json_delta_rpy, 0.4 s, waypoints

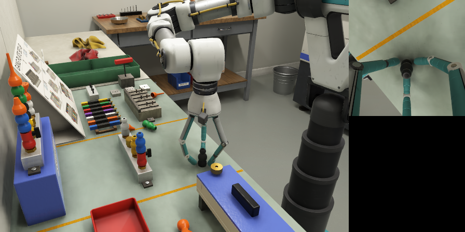R 400 -92 21, 0 0 -100, 38 -92 0, 35, tips 0 -24 200, 20 12 200, -21 12 200. Base. Camera 796 452 510, -44 -77 -47, -87 50 -1

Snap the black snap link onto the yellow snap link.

{"arm": {"position": {"x": 1.7, "y": 0.4, "z": 0.1}, "rotation": {"roll": 0.0, "pitch": -0.1, "yaw": 0.0}, "grip": 0.01, "thumb": {"thumb_x": 0.0, "thumb_y": 15.9, "thumb_z": -1.9}, "index": {"index_x": -15.4, "index_y": -8.8, "index_z": -2.9}, "middle": {"middle_x": 15.3, "middle_y": -8.2, "middle_z": -2.9}}}
